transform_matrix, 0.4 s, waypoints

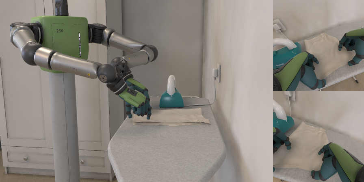R 696 5 903, -20 27 -94, 82 57 -1, 40, tips 15 9 124, 15 84 125, 6 44 74, -10 41 66, -21 39 60. L 598 81 909, 22 -26 -94, -71 -70 2, 39, tips 15 -10 125, 15 -84 126, 6 -44 74, -10 -40 66, -22 -39 60. Camera 1581 -724 1219, -76 62 -18, 63 78 -1
right matrix: -0.537 0.819 -0.201 0.696 0.773 0.574 0.270 0.005 0.337 -0.010 -0.942 0.903; gripper: 0.040; thumb: 0.015 0.009 0.124; index: 0.015 0.084 0.125; middle: 0.006 0.044 0.074; ring: -0.010 0.041 0.066; little: -0.021 0.039 0.060
left matrix: 0.665 -0.713 0.224 0.598 -0.664 -0.701 -0.259 0.081 0.342 0.023 -0.940 0.909; gripper: 0.039; thumb: 0.015 -0.010 0.125; index: 0.015 -0.084 0.126; middle: 0.006 -0.044 0.074; ring: -0.010 -0.040 0.066; little: -0.022 -0.039 0.060

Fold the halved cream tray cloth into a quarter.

right matrix: -0.538 0.819 -0.201 0.695 0.773 0.574 0.270 0.006 0.336 -0.010 -0.942 0.894; gripper: 0.039; middle: 0.006 0.044 0.075; little: -0.021 0.039 0.059
left matrix: 0.664 -0.713 0.225 0.597 -0.665 -0.701 -0.259 0.081 0.342 0.022 -0.939 0.900; ring: -0.010 -0.040 0.067; little: -0.021 -0.038 0.059
